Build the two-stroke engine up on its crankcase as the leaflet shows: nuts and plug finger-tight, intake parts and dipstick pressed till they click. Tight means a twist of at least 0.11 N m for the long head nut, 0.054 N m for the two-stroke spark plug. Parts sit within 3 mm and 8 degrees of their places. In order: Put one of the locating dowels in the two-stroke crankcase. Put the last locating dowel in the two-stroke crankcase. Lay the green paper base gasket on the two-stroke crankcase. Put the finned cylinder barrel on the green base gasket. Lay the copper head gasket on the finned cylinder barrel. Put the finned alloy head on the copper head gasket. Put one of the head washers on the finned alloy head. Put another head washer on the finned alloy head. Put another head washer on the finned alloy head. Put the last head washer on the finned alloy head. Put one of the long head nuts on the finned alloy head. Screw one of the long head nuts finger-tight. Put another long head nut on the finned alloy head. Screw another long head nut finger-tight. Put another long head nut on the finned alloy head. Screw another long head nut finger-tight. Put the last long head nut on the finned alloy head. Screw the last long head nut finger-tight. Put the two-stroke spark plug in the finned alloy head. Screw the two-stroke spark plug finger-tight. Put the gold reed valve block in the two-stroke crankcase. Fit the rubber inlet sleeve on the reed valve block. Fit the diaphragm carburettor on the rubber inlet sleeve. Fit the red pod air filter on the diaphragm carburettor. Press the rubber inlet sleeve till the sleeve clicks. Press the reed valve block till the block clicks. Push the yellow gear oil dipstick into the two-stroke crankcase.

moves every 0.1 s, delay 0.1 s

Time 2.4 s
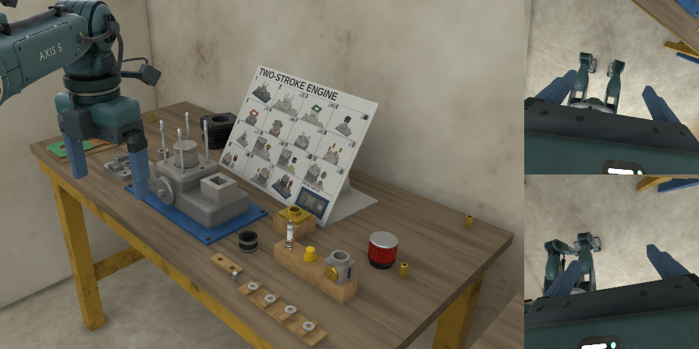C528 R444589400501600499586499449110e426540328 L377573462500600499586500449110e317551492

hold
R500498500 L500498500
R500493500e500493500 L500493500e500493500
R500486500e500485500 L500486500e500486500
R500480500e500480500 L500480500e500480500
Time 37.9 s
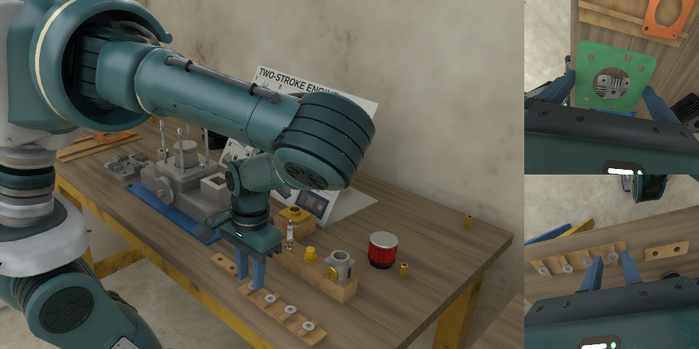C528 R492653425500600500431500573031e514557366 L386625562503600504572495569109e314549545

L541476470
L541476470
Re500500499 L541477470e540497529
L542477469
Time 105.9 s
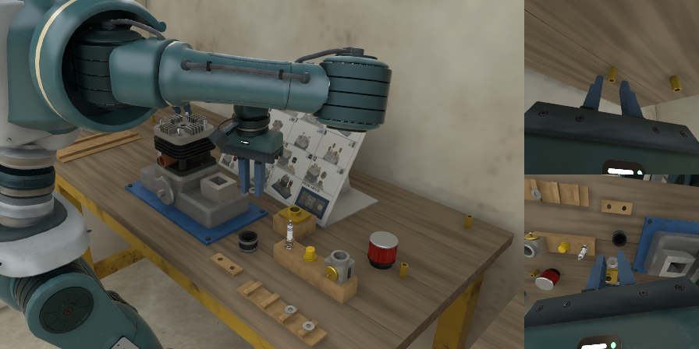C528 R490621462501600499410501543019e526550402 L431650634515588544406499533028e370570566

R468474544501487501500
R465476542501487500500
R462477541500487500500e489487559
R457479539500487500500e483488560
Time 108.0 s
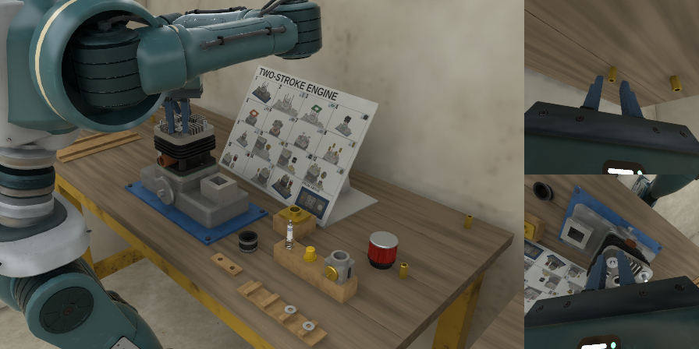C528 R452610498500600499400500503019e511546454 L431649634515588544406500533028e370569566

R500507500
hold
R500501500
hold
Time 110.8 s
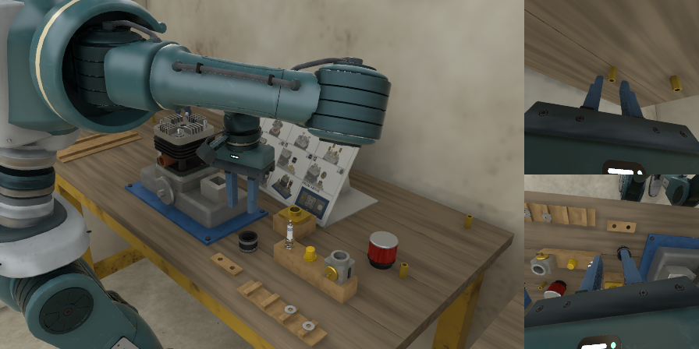C528 R491629441500600500415499552031e519553374 L431650634515588544406500533028e370570566

R532528453499512500500
R530529455499511499500
R529531456500511499500
R525531462500510500500
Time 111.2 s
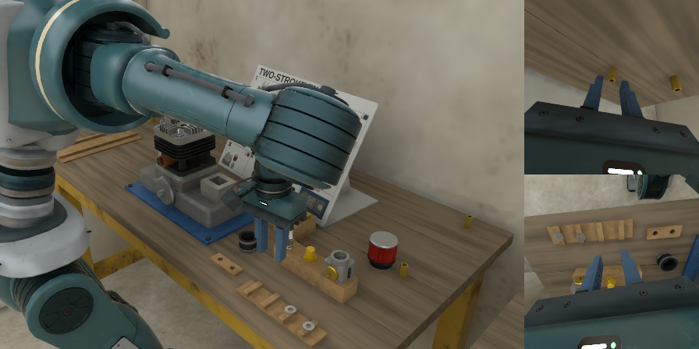C528 R504642421500600500425500566031e506552355 L431650634515588544406500533028e370570566

R521530469500508500500
R514524480500505499500
R507517490
R503508497500501500500
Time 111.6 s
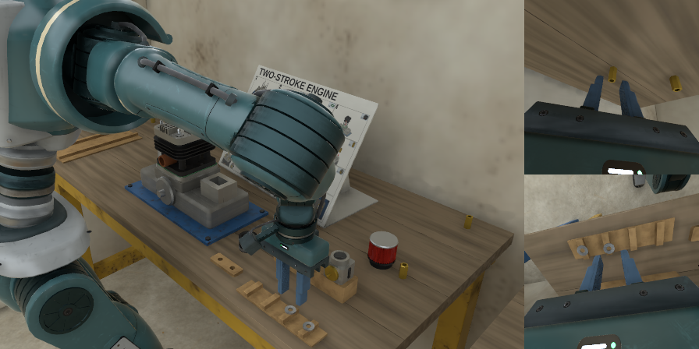C528 R511652412500600500431500572031e503552353 L431649634515588544406500533028e370570566

R501503499
hold
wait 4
R500500501
hold
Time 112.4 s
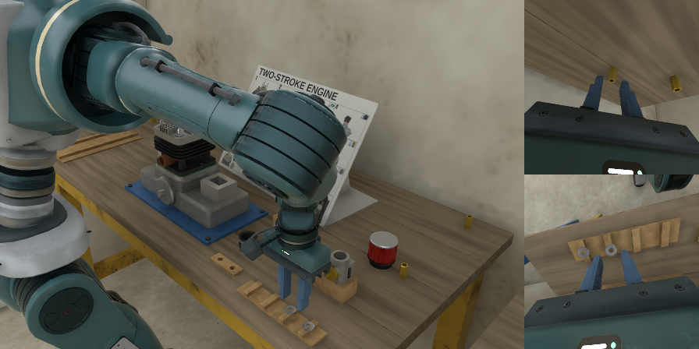C528 R511653412499600500431500572031e504552353 L431649634515588544406500533028e370570566

hold
hold
R499507500
R499513500
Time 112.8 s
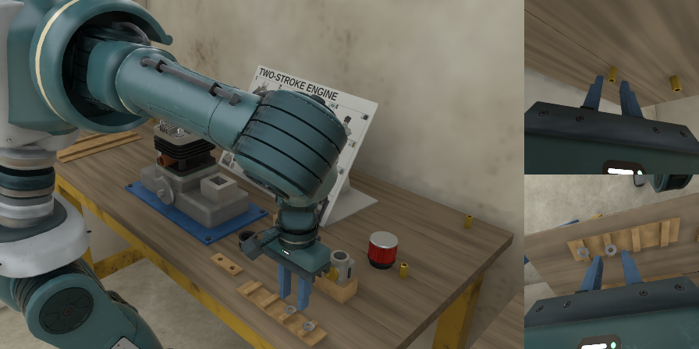C528 R511654412500600500431500573031e504553354 L431649634515588544406500533028e370570566

R499511500
R500506500
R500503500500500499500
hold
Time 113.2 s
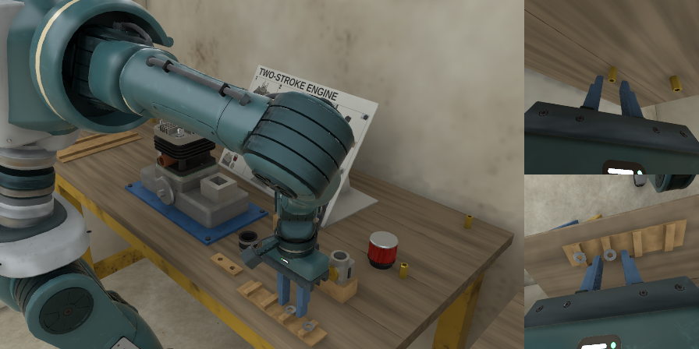C528 R511657412500600500431500573031e506554356 L431649634515588544406500533028e370570566

hold
R500499500500500500469
hold
hold
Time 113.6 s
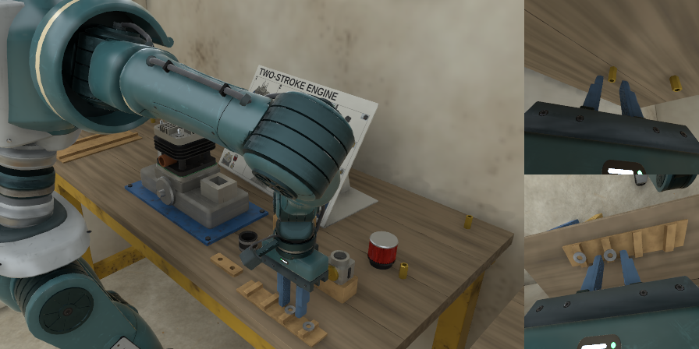C528 R511657412500600500431500572020e506554355 L431650634515588544406500533028e370570566

hold
hold
hold
R499490501
R498479504500501500500
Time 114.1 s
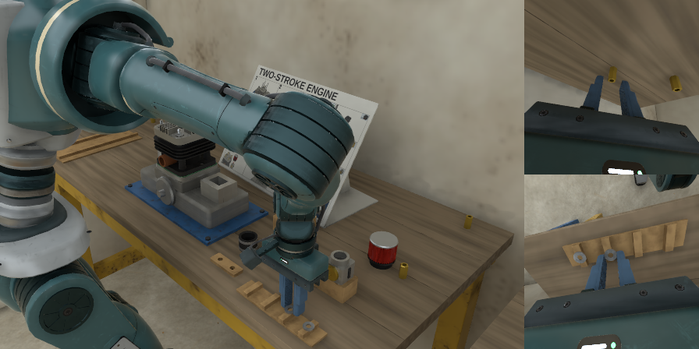C528 R511656412500600500431500572019e505553355 L431650634515588544406500533028e370570566

R493470516500504500500
R487466529500507500500
R482465541500509500500
R479466548500510501500
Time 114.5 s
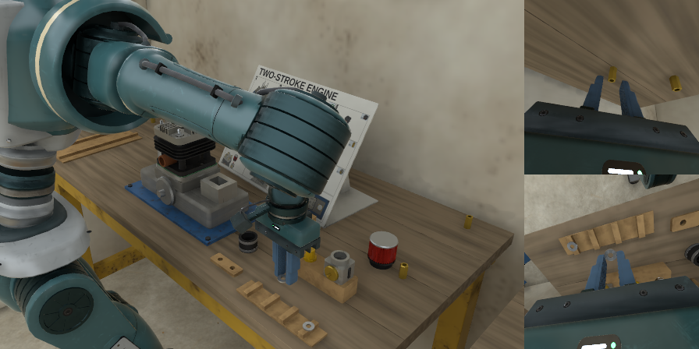C528 R506642423501600500438500578019e507553357 L431649634515588544406500533028e370570566

R477467551500511501500e531501541
R477468552500512500500
R476470553500512500500
R475472554500512500500
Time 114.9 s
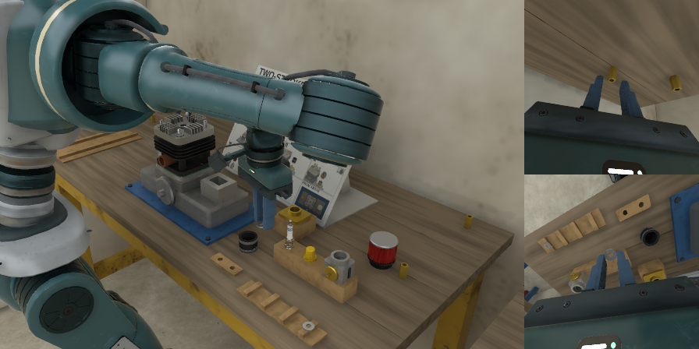C528 R496628445501600500452500588019e520553377 L431650634515588544406499533028e370569566

R476473554500512500500
R476474554500512501500
R475475554500512501500e507490568
R475475554501513500500
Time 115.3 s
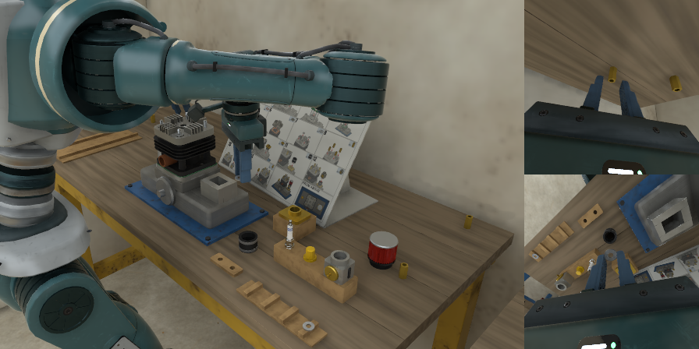C528 R486617468500600499468501595019e526551407 L431649634515588544406499533028e370569566

R475476555501513500500
R475478556500512500500
R475480556500512500500
R474482555501512500500e479490555
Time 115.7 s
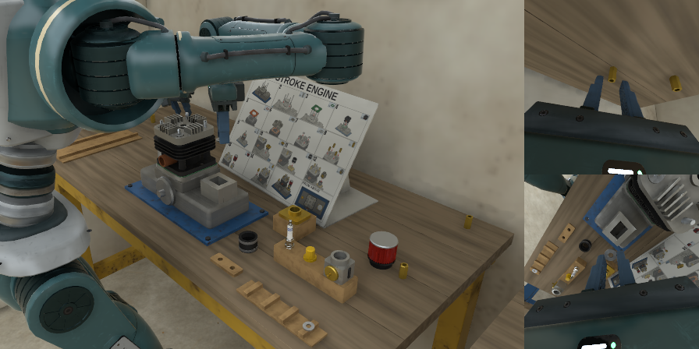C528 R475607492501600499487501599019e521548435 L431650634515588544406499533028e370569566

R476487551501512500500e476493550
R480493545501510500500e476496542
R487502531501507500500
R493509517501504500500
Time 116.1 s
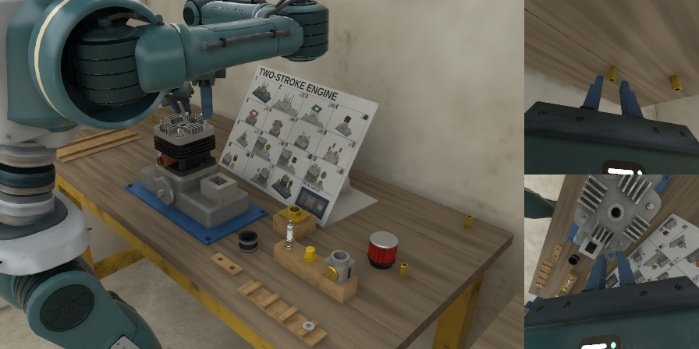C528 R466604511501600499501501600019e512546453 L431650634515588544406500533028e370569566

R498507507
hold
R500500500
hold
hold
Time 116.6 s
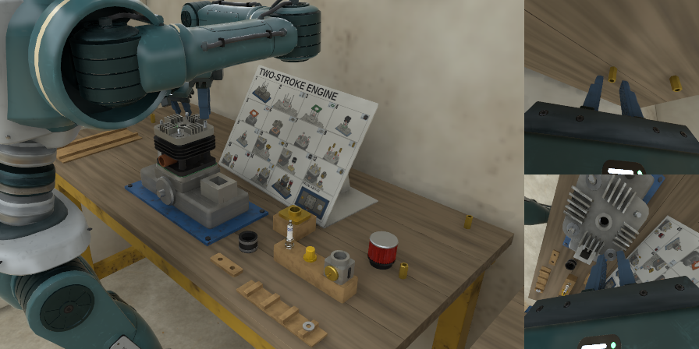C528 R466605513501600500503500600019e511547454 L431650634515588544406500533028e370569566

hold
hold
R501500499
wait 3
R502504500
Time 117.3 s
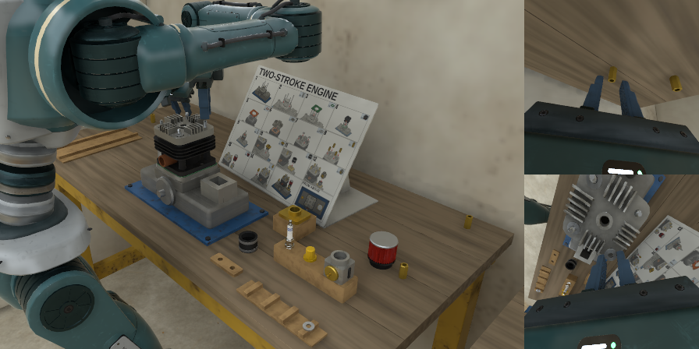C528 R466605512501600500503500600019e511547454 L431650634515588544406500533028e370569566

R504507500500501500500
R504507500
R501506500
R500507500
